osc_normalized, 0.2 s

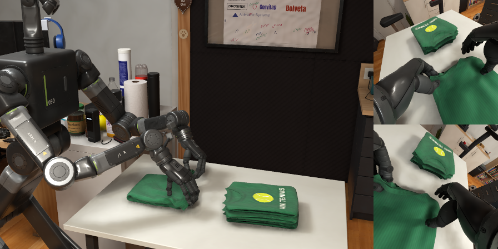R 555 -31 845, -3 7 -100, 100 -9 -4, 76, tips 15 2 124, 21 92 126, 4 92 125, -12 93 122, -28 94 107. L 541 108 853, -11 -37 -92, -99 6 9, 0, tips 16 -44 122, 20 -58 126, 4 -56 124, -13 -51 121, -27 -53 109. Base. Camera 973 -1231 1531, -30 90 -32, 95 32 0

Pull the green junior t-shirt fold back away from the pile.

[-0.016, -0.001, 0.001, 0.000, 0.000, 0.000, -0.73, 0.000, -0.010, 0.000, 0.000, 0.007, 0.000, 0.000, 0.007, 0.000, 0.000, 0.008, 0.000, 0.000, 0.012, -0.005, 0.000, 0.000, 0.000, 0.000, 0.000, 0.000, 1.00, 0.000, 0.000, 0.000, 0.000, 0.000, 0.000, 0.000, 0.000, 0.000, 0.000, 0.000, 0.000, 0.000, 0.000, 0.000, 0.000, 0.000, 0.000]
